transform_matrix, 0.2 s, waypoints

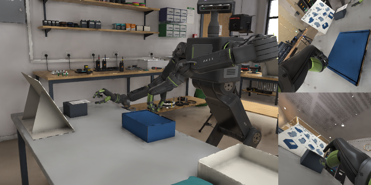R 589 -405 861, 93 11 -34, 34 4 94, 13, tips 15 27 124, 15 67 125, 6 44 74, -10 40 66, -22 39 60. L 482 151 924, 6 -6 -100, -82 57 -8, 0, tips 15 -42 123, 21 -53 125, 4 -50 125, -12 -51 121, -28 -53 109. Base. Camera 1013 1016 1202, -45 -87 -20, -89 46 1
right matrix: -0.116 0.338 0.934 0.589 0.993 0.042 0.108 -0.405 -0.003 0.940 -0.341 0.861; gripper: 0.013; thumb: 0.015 0.027 0.124; index: 0.015 0.067 0.125; middle: 0.006 0.044 0.074; ring: -0.010 0.040 0.066; little: -0.022 0.039 0.060
left matrix: -0.574 -0.817 0.059 0.482 -0.819 0.571 -0.058 0.151 0.014 -0.082 -0.997 0.924; gripper: 0.000; thumb: 0.015 -0.042 0.123; index: 0.021 -0.053 0.125; middle: 0.004 -0.050 0.125; ring: -0.012 -0.051 0.121; little: -0.028 -0.053 0.109
base: 0.000 0.000 0.000

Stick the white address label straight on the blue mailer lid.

right matrix: -0.149 0.353 0.924 0.592 0.989 0.054 0.139 -0.420 -0.001 0.934 -0.357 0.857; middle: 0.006 0.043 0.074; little: -0.021 0.039 0.059
left matrix: -0.579 -0.813 0.061 0.484 -0.815 0.575 -0.066 0.154 0.018 -0.088 -0.996 0.924; thumb: 0.015 -0.044 0.123; index: 0.021 -0.051 0.125; middle: 0.004 -0.049 0.124
